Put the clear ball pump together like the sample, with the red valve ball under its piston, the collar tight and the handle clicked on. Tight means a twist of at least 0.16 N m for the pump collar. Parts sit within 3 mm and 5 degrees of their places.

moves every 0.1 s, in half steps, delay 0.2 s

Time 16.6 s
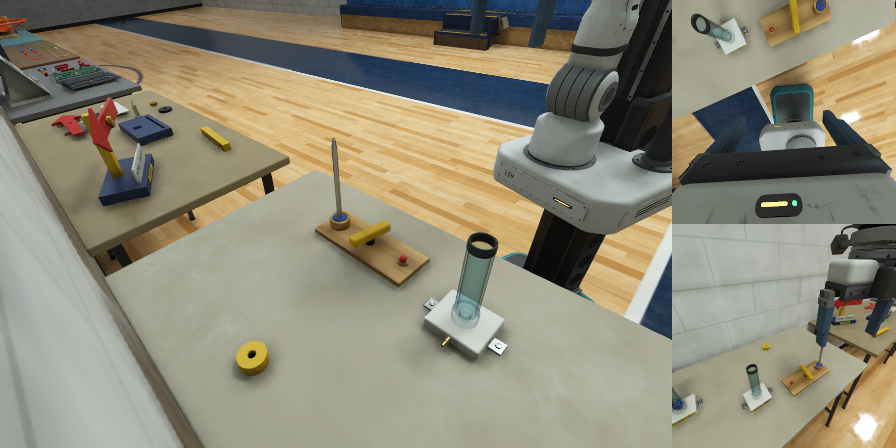C537 R562532407501600500456500590110e637472462

hold
B503500500
B510500500
B520500500
B529500501
B536500501
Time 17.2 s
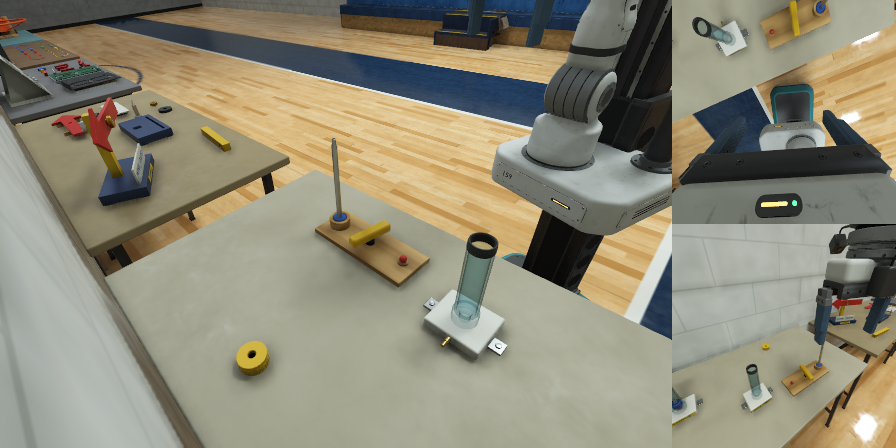C537 R560532406501600500456500590110e635472461

B542500501
B546500501
B548500502
B548500502
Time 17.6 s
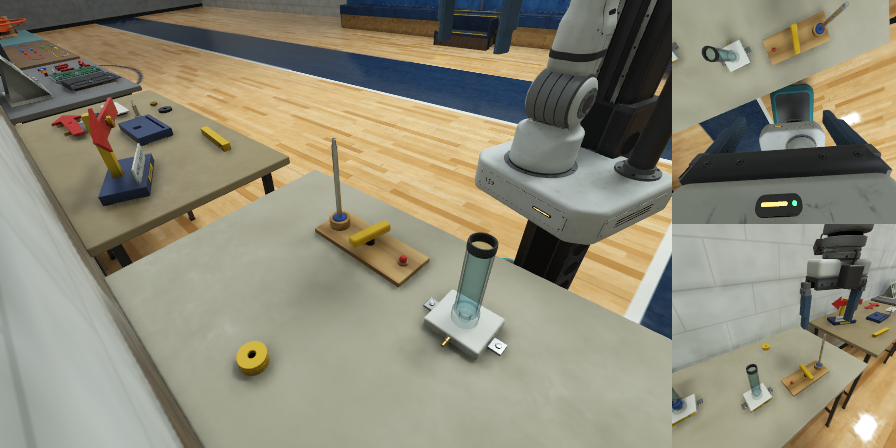C537 R545532398501600500456500590110e621472455

B545500502
B539500503
B532500503
B523500503
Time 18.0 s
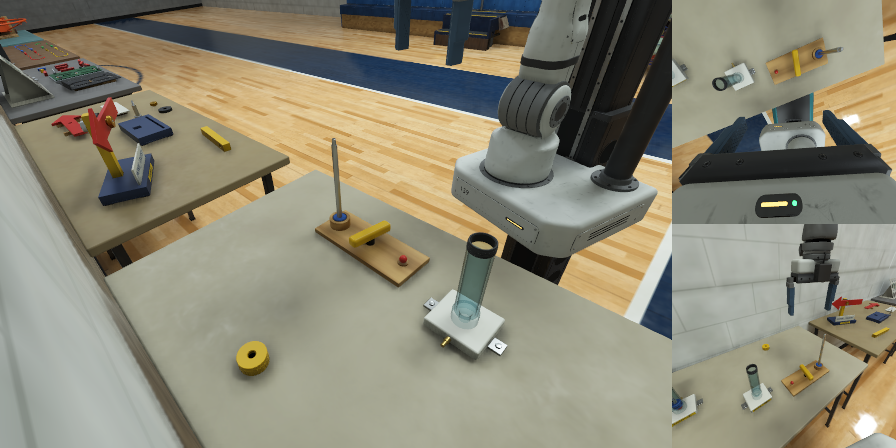C537 R527532389501600500456500590110e603472446

B513500503
hold
hold
hold
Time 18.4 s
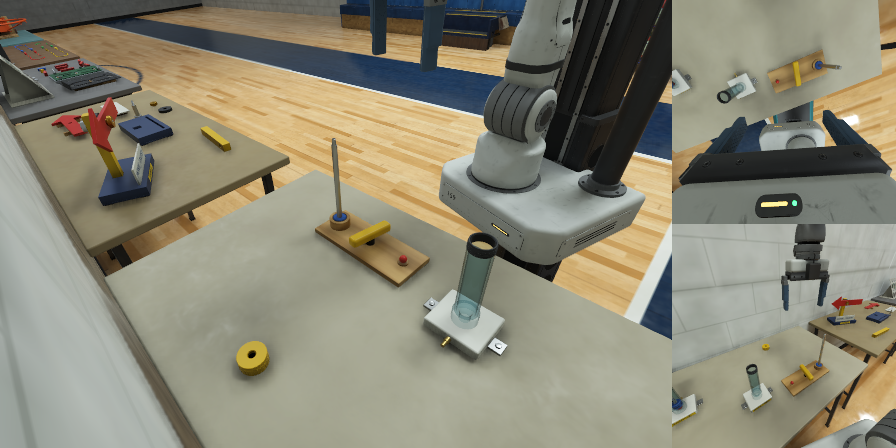C537 R519532386501600500456500590110e594472441

hold
hold
hold
R501512498500494500460 B500500500
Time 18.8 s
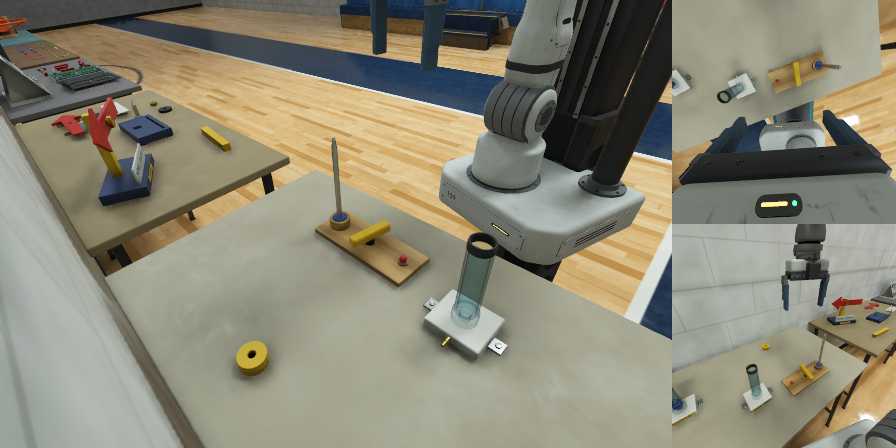C537 R519532386501600500456500590110e594472441

R501526498500488500460
R503550497500476500460
R504572493500464500460
R505590491500456500460
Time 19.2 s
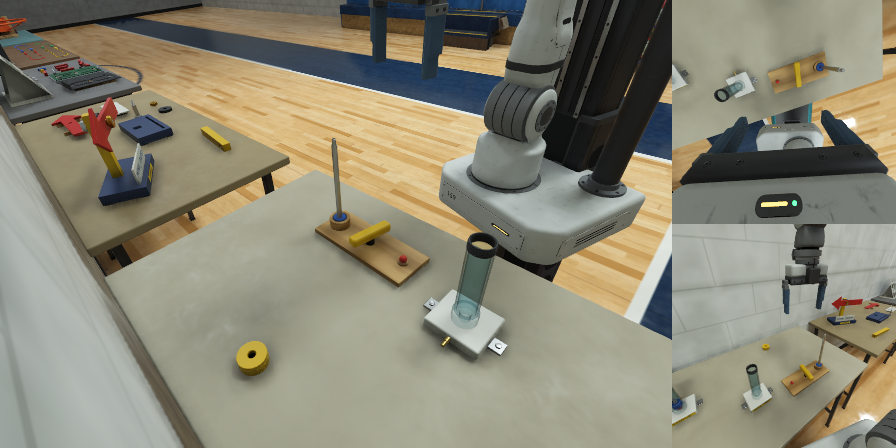C537 R519536385501600500450500586101e594472441

R506600489500452500460
R507602492499450502460
R505602491499450502465
R505602491500450500500
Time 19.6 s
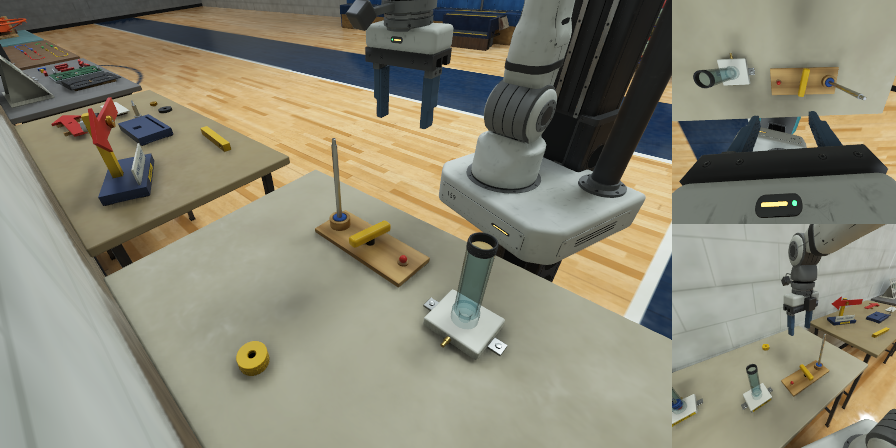C537 R521556384501600500424501565065e591472439

R506602489500450500500
R506602489500452500500
R507602492499452502500
R505600491499452502500
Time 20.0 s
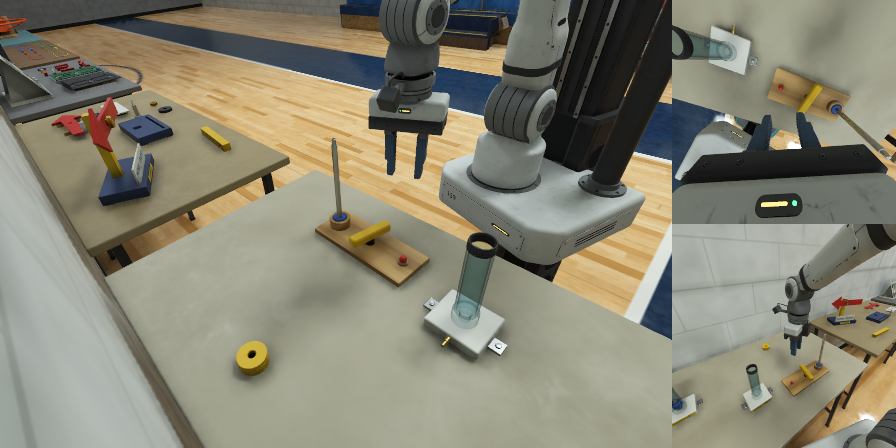C537 R522579381501600500405500532035e584472434

R505594491500454500500
R504580493500460500500
R503564497500468500500
R503544499498478499500
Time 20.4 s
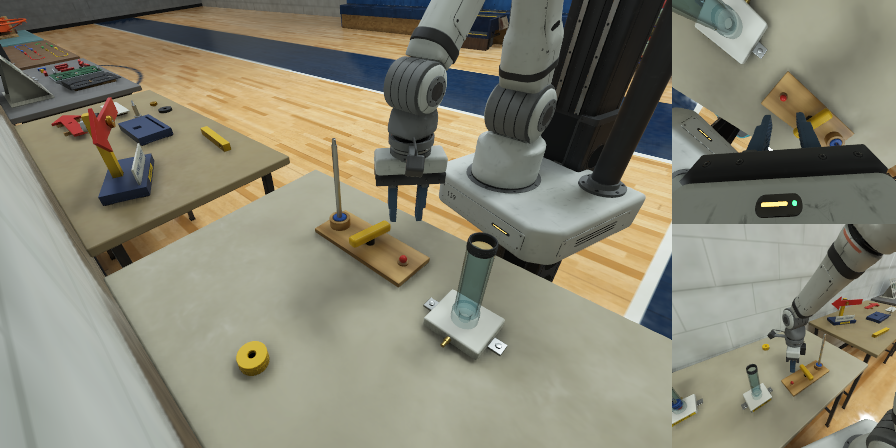C537 R523600380500600501400500498035e573475424

R501530498498486499500
R501518498499490502500
R501512498499494502500
R502506501500498500500
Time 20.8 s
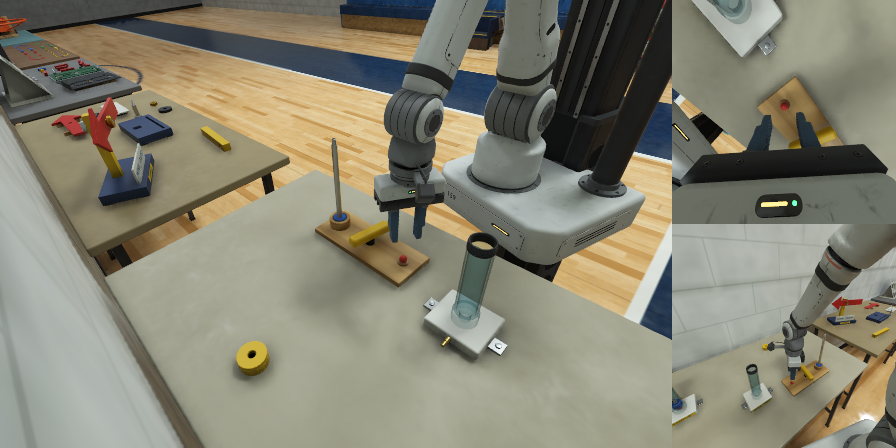C537 R524609379500600500402500482035e566477418

R499504502500498500500
hold
R500500500
hold
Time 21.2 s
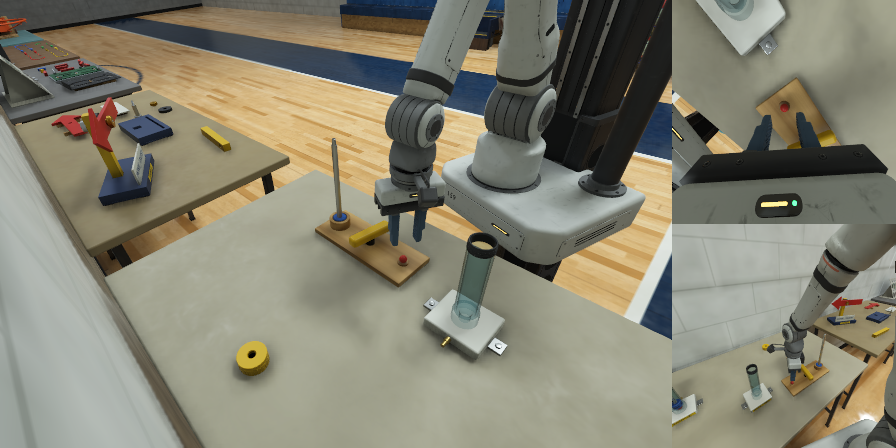C537 R524611379500600500402500479035e565478417

hold
R500508500
R499518502
R499534502
R499544502
R499544502
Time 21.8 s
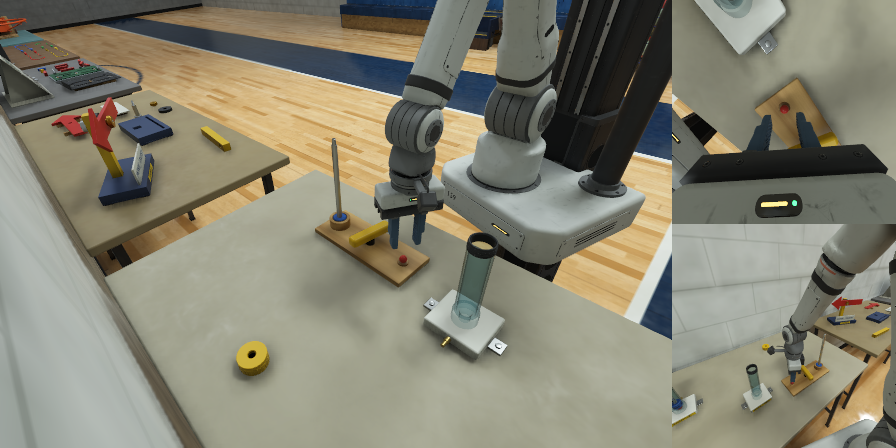C537 R523613379500600500402500479035e564478416

R500536500500500500496
R500524500
R500516500
R500508500
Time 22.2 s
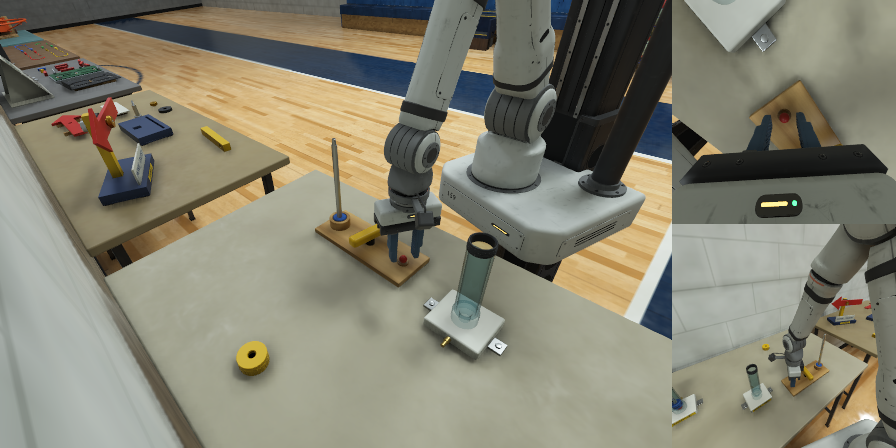C537 R523622380500600500402500479035e558482410

hold
hold
R500500500500500500481
hold
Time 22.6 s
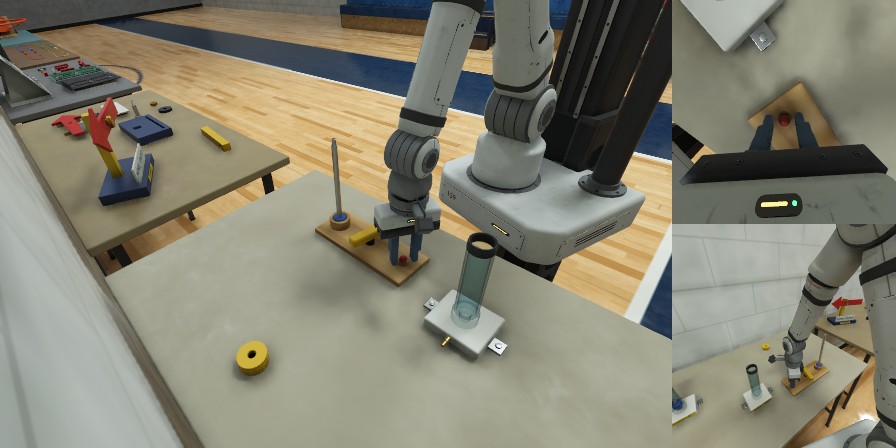C537 R523624380500600500402500479031e556483409

hold
hold
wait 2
R500486500
R500472500
